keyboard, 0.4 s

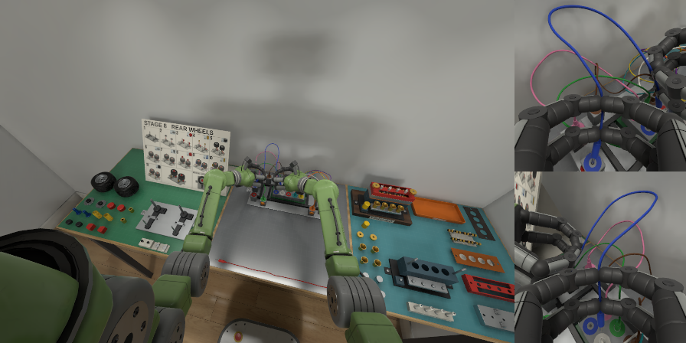R 87 656 561, -54 47 69, 79 0 62, 0, tips 18 -7 131, 18 6 132, -18 7 131, -18 -7 131. L 22 674 587, 68 47 56, 63 0 -78, 0, tips 19 6 131, 18 -5 132, -18 -6 132, -18 7 132. Base. Camera 1637, 0 75 66, 100 0 0

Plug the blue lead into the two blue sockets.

L> d2 f8 w2
